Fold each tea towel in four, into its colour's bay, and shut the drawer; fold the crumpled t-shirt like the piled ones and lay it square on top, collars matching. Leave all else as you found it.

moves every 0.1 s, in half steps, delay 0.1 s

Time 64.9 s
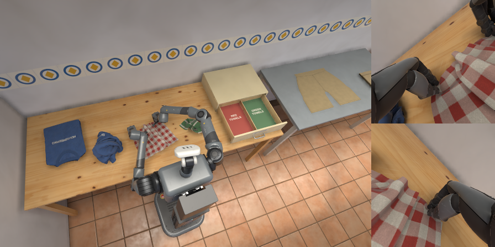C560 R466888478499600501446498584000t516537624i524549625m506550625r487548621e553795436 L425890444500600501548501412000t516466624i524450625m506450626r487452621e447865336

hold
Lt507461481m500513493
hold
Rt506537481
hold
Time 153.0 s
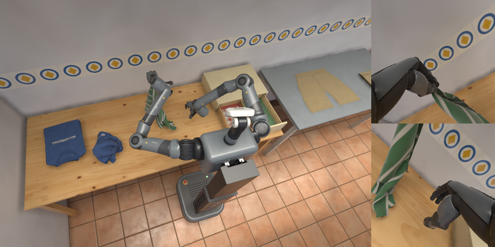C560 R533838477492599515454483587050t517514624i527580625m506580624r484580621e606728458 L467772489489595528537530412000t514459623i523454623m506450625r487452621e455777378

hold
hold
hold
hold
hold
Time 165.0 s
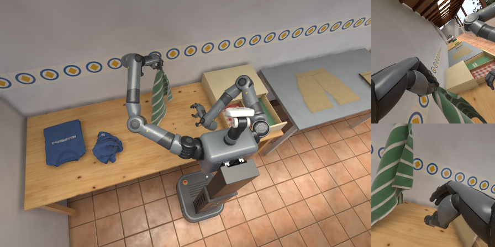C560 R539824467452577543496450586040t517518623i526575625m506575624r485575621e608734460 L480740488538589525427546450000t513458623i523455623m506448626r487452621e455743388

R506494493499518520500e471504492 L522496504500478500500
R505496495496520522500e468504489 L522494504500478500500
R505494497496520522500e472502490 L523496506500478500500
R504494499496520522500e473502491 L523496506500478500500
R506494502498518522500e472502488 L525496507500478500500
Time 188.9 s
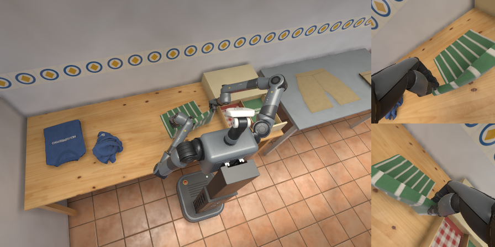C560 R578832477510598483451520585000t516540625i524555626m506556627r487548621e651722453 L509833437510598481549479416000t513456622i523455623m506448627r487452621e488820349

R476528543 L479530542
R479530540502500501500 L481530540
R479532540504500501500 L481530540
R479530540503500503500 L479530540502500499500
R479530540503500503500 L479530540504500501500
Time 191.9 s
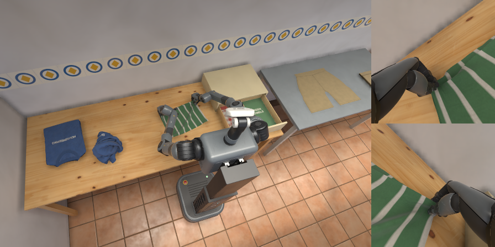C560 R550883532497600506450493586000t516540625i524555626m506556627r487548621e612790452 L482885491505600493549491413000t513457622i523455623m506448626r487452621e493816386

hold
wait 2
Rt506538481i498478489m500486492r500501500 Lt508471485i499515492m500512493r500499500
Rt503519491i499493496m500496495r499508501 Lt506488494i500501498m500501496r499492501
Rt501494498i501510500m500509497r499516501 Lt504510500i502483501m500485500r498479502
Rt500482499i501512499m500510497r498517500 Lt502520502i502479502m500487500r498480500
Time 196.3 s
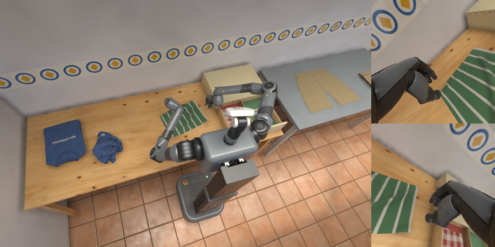C560 R574840496500600500486500599030t517523624i526570624m506570625r485570621e652744459 L497840481500600500523500403030t517477623i526430625m506430625r485430621e481814373

B500500472
R502500501 L504500501 B500500453
R506502502 B500500441
R508502500499500502500 L508498502 B500500439
B500500445
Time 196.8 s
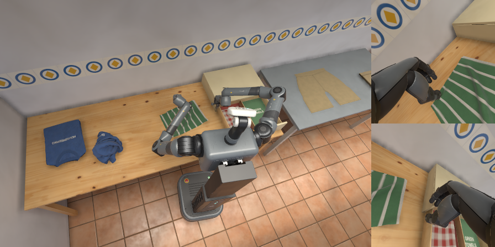C560 R594841496500600500500500600030t517523624i526570624m506570625r485570621e663744450 L516840491500600500509500400030t517477623i526430625m506430625r485430621e484814384

R499498498 B500500459
B500500479
R492498500 L492502498
L492502500
hold
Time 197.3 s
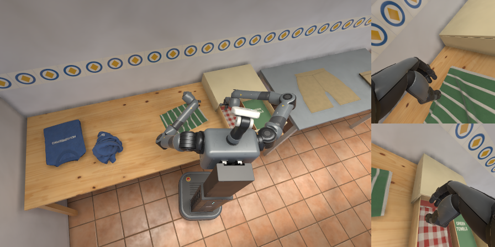C560 R608840493500600500510500599030t517523624i526570624m506570625r485570621e675744439 L531840497499600500499500400030t517477623i526430625m506430625r485430621e489814396

hold
hold
hold
hold
hold
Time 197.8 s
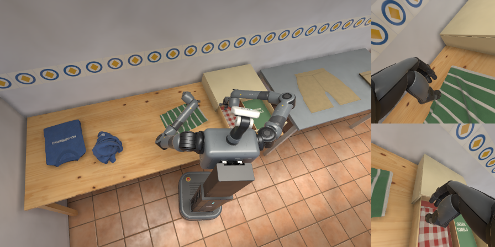C560 R608840493500600500510500600030t517523624i526570624m506570625r485570621e675744439 L530840497500600500499500400030t517477623i526430625m506430625r485430621e489814396

R487498488500506500500t500497500i500504500m500503499r500504500 L494500500500506500500t500503500i500497500m500497500r500497500
R476498473500512500500t500491500i501509500m500509499r499509500 L489500501500514500500t500508500i501491500m500491500r499491500
R463496461500518500500m500508500 L481498503501520498500t500508500
R450496454500524500500t500494500 L474498503501524498500t500506500
R444498452500526500500 L474500505500526500500
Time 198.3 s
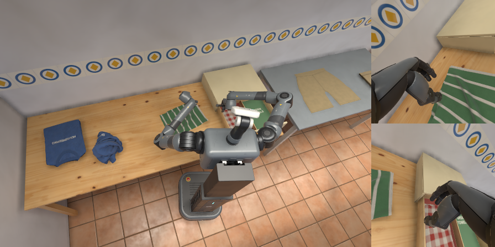C560 R602840487499600500520500598046t517516624i526578624m506578624r485578621e672745441 L527840498500600500488500401045t517483623i526422625m506422625r485422621e486813395

R443498456500526500500 L478502506500526500500
R445500458500526500500 L480498507501526498500
R444500462500526500500 L482498506499526498500
R443500466500524500500 L484500506498526499500
R440500469500524500500 L485500509500526500500
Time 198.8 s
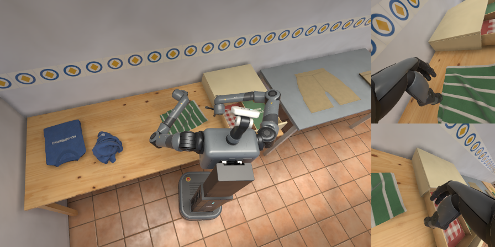C560 R587840476499600500544500590048t517514624i526579624m506579625r485579621e657751449 L522840499501600499464500407047t517485623i526421625m506421625r485421621e480808395

R439500473502524501500 L489500510501528498500
R438500475502526501500 L491500510501528498500
R437500479500524500500 L493500511500526500500
R437502481500524500500 L493502511498526499500
R434504484502524501500 L494506509498528499500
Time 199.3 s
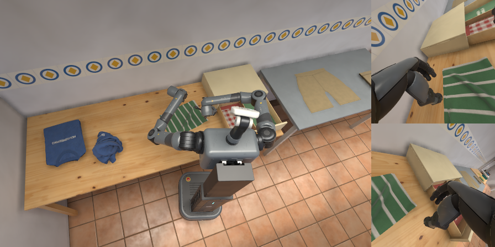C560 R570840469499600501563500578048t517514624i526579624m506579625r485579621e637758452 L519841502501600499442500419048t517485623i526421625m506421625r485421621e477803399

R433508486501524502500 L493508511500528500500
R433508488499524502500 L495510511500528500500
R432510490500524500500 L495512511498528499500
R431510494502522501500 L495512511499528498500
R433510497501522502500 L495512511501526498500
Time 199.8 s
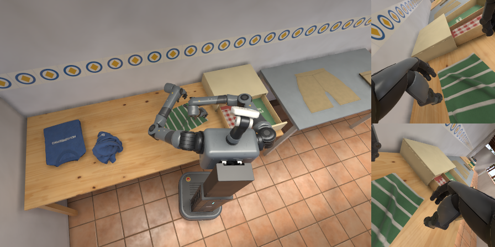C560 R551842466499600502579500561048t517514624i526579624m506579625r485579621e617765449 L518843505502600497422500437048t517485623i526421625m506421625r485421621e477799406

R442510499501518502500 L496510507500522500500
R457508499502514501500 L498508506499516502500
R477502500502508501500 L501502504500508500500
L502500501
L500498500500500500500
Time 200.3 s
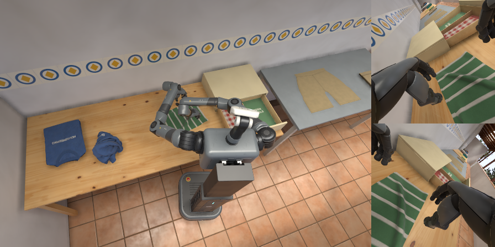C560 R540844466499600503587500550048t517514624i526579624m506579625r485579621e601769442 L517845506502600497414500450048t517485623i526421625m506421625r485421621e480797411

hold
L500500500
R500508500e502512501 L500508500e500506500
R500518500e502524501 L500518500e500518500
R500530500e502532501 L500530500e500530500
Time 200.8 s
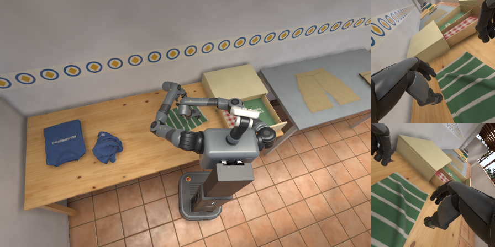C560 R540845466498600503586500550048t517514624i526579624m506579625r485579621e601769442 L517847506502600497414500450048t517485623i526421625m506421625r485421621e480798411

R500540500e500538500 L500540500e500538500
R500552500e499546498 L500552500e502544501
R500550500e499546498 L500552500e502544501
R500544500e500542500 L501544498e500542500
R500540500e500540500 L501538498e500542500
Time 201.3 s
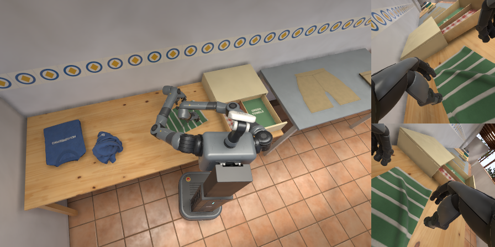C560 R540857466498600503586500550048t517514624i526579624m506579625r485579621e601780442 L517859507502600497414500450048t517485623i526421625m506421625r485421621e480808411

R501540498e500540500 L501540498e500542500
R500540500e502542501 L502540501e501540502
R500538500e502540501 L500538500e499540502
R502538501e502540501 L500538500e499540502
R502538501e502538501 L500538500e500540500
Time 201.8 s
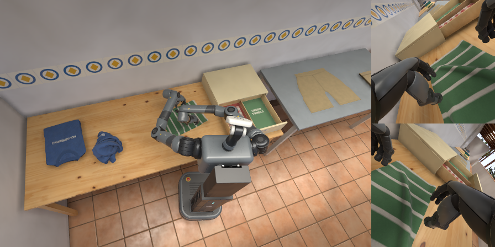C560 R540868466498600503586500550048t517514624i526579624m506579625r485579621e601792442 L517870506502600497414500450048t517485623i526421625m506421625r485421621e480819411

R500538500e500538500 L502538501e499540502
R500542500e500542500 L500542500e499542502
R500542500e500544500 L500542500e500542500
R500540500e500540500 L500540500e500542500
R501536498e501538502 L501534498e500540500
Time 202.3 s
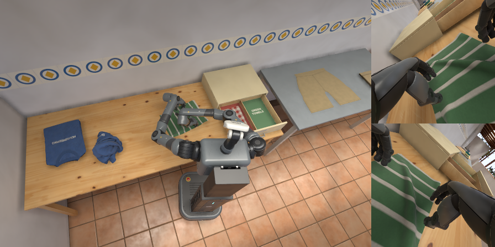C560 R540879467498600503586500550048t517514624i526579624m506579625r485579621e601803442 L517881507502600497414500450048t517485623i526421625m506421625r485421621e480830411

R501526498e503534503 L501526498e498536501
R500512500 L500514500e498520501
hold
hold
hold
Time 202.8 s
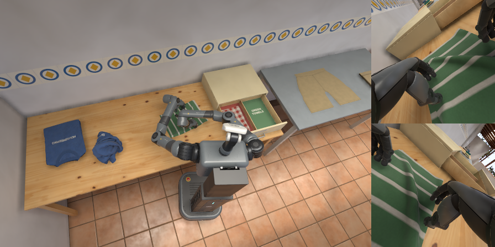C560 R540884467498600503586500550048t517514624i526579624m506579625r485579621e601809442 L517885507502600497414500450048t517485623i526421625m506421625r485421621e479837411

hold
R500502500
R499508502 L499508502
R498518508 L498518506
R498520508 L498522506
R497514503 L499516504
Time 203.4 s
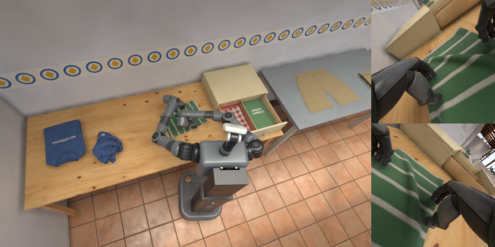C560 R540885467498600503586500550048t517514624i526579624m506579625r485579621e601810442 L517887507502600497414500450048t517485623i526421625m506421625r485421621e480837412

R498510499 L500510500
R501508498 L501508498
R502506499 L501508498
R500506500 L502508501
R500506500 L501510498
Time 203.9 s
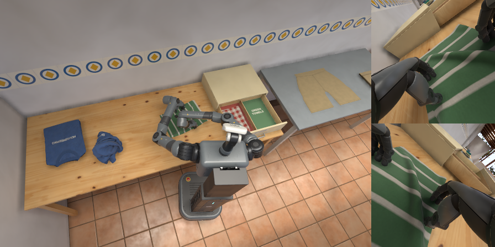C560 R539888468498600503586500550048t517514624i526579624m506579625r485579621e600811441 L516890507502600497414500450047t517485623i526421625m506421624r485421621e481838412

R500506500 L501510498
R499508502
Rm500501500 Li500499499
hold
Lm500499501
hold
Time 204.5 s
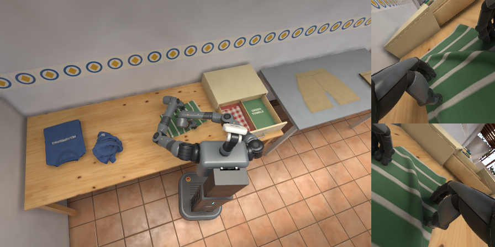C560 R539889468498600503586500550048t517514624i526578624m506579624r485579621e599812440 L517890507502600498414501449048t517486623i526421624m506421624r485421621e481838412

Rm500501501 Li500500501
Rt500501500r500499500 Lm500499501
Rt500505500i500495500m500496500r500495500 Lt500495500i500505500m500504500r500505500
R500506500
Rm500496500r500495500 Li500505500m500505500
Rt500505500i500496500m500496500r500495500 L498512499t501495500i500504500m500504500r500504500
Ri500496500m500496500r500495500 Li500504500m500504500r500504500
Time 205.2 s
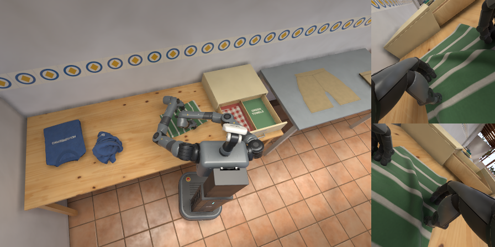C560 R539889467498600503586500550042t517517624i526574624m506575624r485574621e600812440 L517890507502600498414501450042t516484623i526425625m506425624r485426621e481838412

Rt500505500i500496500m500496500r500495500 L500510500i500505500m500504500r500504500
Rt500505500i500496500m500496501r500495500 L500510500t500495500i500505500m500504500r500504500
R501508502t500505500i500496500m500496501r500495500 Li500505500m500504501r500504500
Rt500506500i500496500m500496500r500495500 Lt500495500i500505500m500504501r500504500
Rt500506500i500496500m500495500r500495500 Lt501494500i500505500m500504500r500504500
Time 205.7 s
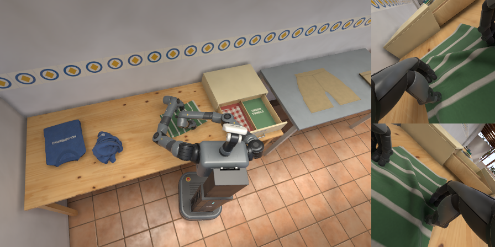C560 R539889467498600503586500550033t517520624i526569624m506569624r486566621e600812441 L517890507502600498414500450033t516481624i525431625m506431624r486432621e481838412

R499506502t500506500i500496500m500495500r500495500 Lt501494500i500505500m500505500r500504500
Rt500507499i500496500m500496500r500494500 Lt501494500i499505500m500505500r500504500
Rt500507499i500496500m500495500r500494500 Lt500493500i499506500r500504500
R501508502t500507499i500495500m500495500r501494500 Lt500493500i499506500m500505501r500504500
Ri500495500r501494500 Lt500493499i499506499m500505500r500504500
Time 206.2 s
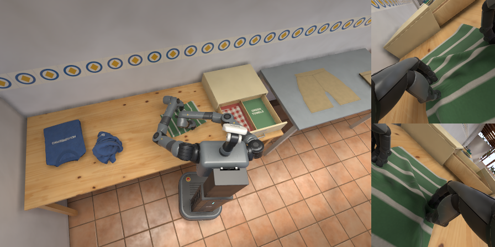C560 R539889467498600503586500550020t516526623i525563625m506562624r486558621e600812440 L517890507502600498414500450022t516476624i525438625m506437624r486438621e481838412

Rt500505500i500495500m500496500r501494500 Lt500498499i499507499m500505500r500504500
Ri500495500m500496500r501494500 Li499506500m500505500r500504500
Rt501505500i500495500m500496500r501494500 Lm500505500r500504500
Rt501506500i499495500m500496500 L496510499i500504500m500504500r500504500
R499506502i499494500m500495500 Li500500499m500505500r500504500
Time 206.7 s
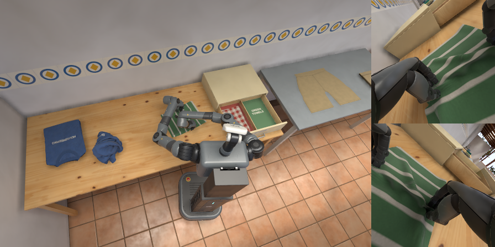C560 R539889467498600504586500550010t516530624i524557625m506557624r487549622e600812440 L517890507502600498414501450013t516475623i524445625m506445624r487444621e481838412

Rt500502500i499493500m500495500 Lm500505500r500504500
Ri499492499m500495500 Lm500505500r500504500
Rm500494500 Lt500498500m500502500r500505500
R498508499m500494499 Lt502484496i499508497m500502498
Rt501514497i499493498m500498499 Lt503471491i499515494m500506496r500503500
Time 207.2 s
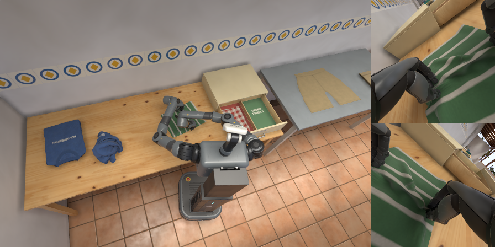C560 R540888468498600504587500550006t516529624i524551625m506551625r487547621e600811440 L517890507502600498414500450011t517475623i524445624m506450624r487450621e481838412

Rt503528491i499486494m500495496 L496512499t504463485i498519491m500509495
Rt505539483i498479490m500491494 Lt504467486
Rt506540481i498478489m500488494 Lt505467486i498519491m500511495
L498510501
Li498520491m500512494
R500508500 Lt505466485i498521491m500513494
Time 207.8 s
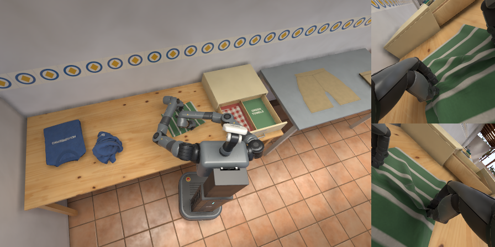C560 R539888468498600504587500550001t516533624i524548624m506552625r487547621e599811440 L517890507502600498414501450003t516468623i524447624m506449624r487451621e481838412

Rt506539482 L498512501
Li498521490m500514494
R500508500498500499500m500487493 Lt505464484i498521490
Rt506539481 Li498521490
R500504500 L496510499
R500496500 L496502499t506463484i498521490
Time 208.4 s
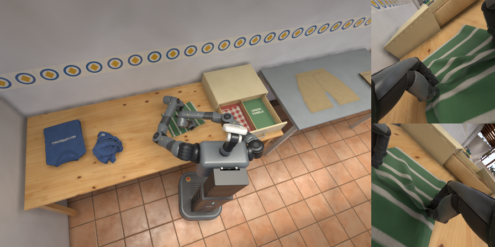C560 R539888468498600503587500550001t516533624i524549624m506552625r487547621e599811440 L517890507502600498414501450003t516469623i524450625m506451625r487451621e481838412

R500486500 L496492499i498522490
R500476500 L498480499t506462483
R500468500 L500470500i498522489
R501466498 L502464501t506461483i498522489
R502466499 L500464500
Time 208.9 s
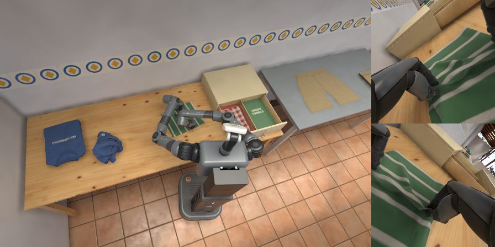C560 R539884468498600503587500550001t516533624i524549624m506553625r487547621e601809442 L516886507502600497414500450002t516469624i524451624m506450626r487451621e480837412

R502468501e502470509 L499466502t506461482
R502468501e498468508 L498468501t506461482
R501468498e500472506 L499466502
R501470496e503472505 L499468502
R503476497e501474504 L500474500
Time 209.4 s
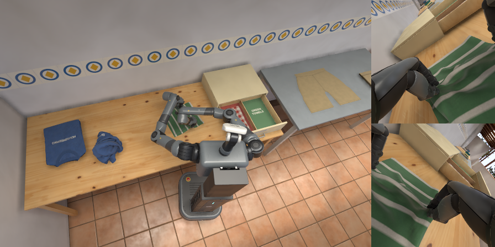C560 R539875467498600503587500550001t516533624i524549624m506553625r487547621e602802444 L516877508502600497414500449002t515469624i524451625m506450626r487451621e478835413

R502484499e499482502 L500484500
L500494500
R500498500 L499498502
hold
hold
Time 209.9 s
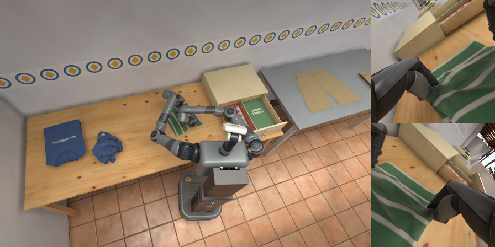C560 R540871467498600503587500550001t516533624i524549624m506553625r487547621e602798444 L516873508502600497414500450002t515469624i524451625m506450626r487451621e478833413

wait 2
R500488500e496484501 L500486500
R500472500e498464501 L500470500
R502456501e496450501 L500454500
R502446501e500446500 L500442500
R502444501e499444498 L501442498
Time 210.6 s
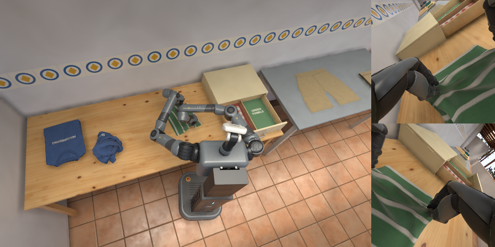C560 R540865467498600503587500550001t516533624i524549624m506553625r487547621e601791445 L516867508502600497414500450002t515469624i524451624m506450626r487451621e477831414

R502442501e501444496 L501440498
R502442501499498498500e498446493 L501440498
R502442499499496498500e504450493 L501442496500498500500
R505440495500494500500e510448494 L502438492500496500500
R508440492500494500500e513442491 L502438486498494499500
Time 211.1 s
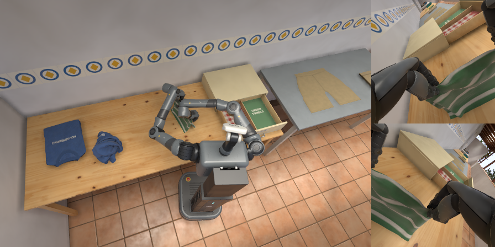C560 R540850467499600503586500551001t516533624i524549624m506553625r487547621e602777443 L516851508502600497414500449002t515469624i524451624m506450626r487451621e475826416

R511440490500494500500e515446491 L503440482498494499500
R514444487500494500500e517448490 L502444478500494500500
R517450484500490500500e520444487 L503450474500490500500
R517456482500486500500 L502458469500486500500
R520460478498484499500 L503460464500484500500
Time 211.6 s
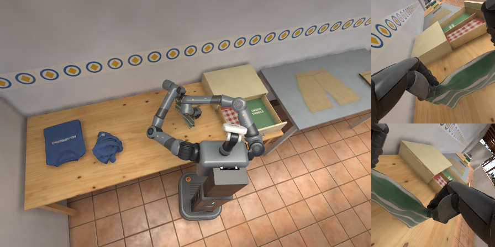C560 R543835464498600503582500557001t516533624i524549624m506553625r487547621e606761441 L517836503502600497418500443002t515469624i524451624m506450626r487451622e471822414

R523464475498482499500 L504464455500482500500
R527466470500482500500 L503466449500482500500
R529468468501480498500 L504468445498482499500
R529470468501480498500 L505470443498480499500
R529472468498482499500 L505472443500480500500
